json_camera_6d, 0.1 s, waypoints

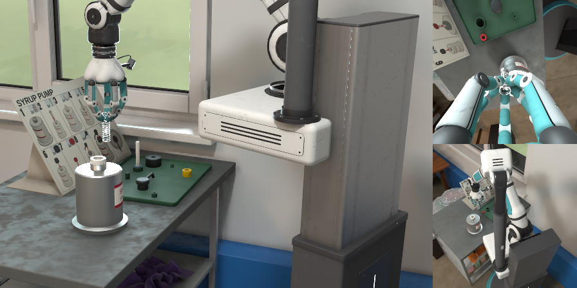R -282 -75 1677, -2 96 30, 2 30 -96, 15, tips 0 -14 146, 14 -5 146, 9 13 147, -9 13 146, -15 -5 146. Base. Camera 692, 2 -96 -29
{"arm": {"position": [-0.282, -0.075, 1.677], "rotation": [1.000, 0.014, 0.024, 0.018, 0.296, -0.955], "gripper": 0.015, "thumb": [0.000, -0.014, 0.146], "index": [0.014, -0.005, 0.146], "middle": [0.009, 0.013, 0.147], "ring": [-0.009, 0.013, 0.146], "little": [-0.015, -0.005, 0.146]}, "base": [0.000, 0.000, 0.000]}

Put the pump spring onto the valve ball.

{"arm": {"position": [-0.287, -0.057, 1.599], "rotation": [1.000, 0.014, 0.024, 0.019, 0.289, -0.957], "gripper": 0.000, "thumb": [0.000, -0.004, 0.141], "index": [0.001, 0.001, 0.138], "middle": [0.000, 0.000, 0.138], "ring": [-0.001, 0.001, 0.138], "little": [-0.002, 0.001, 0.138]}, "base": [0.000, 0.000, 0.000]}
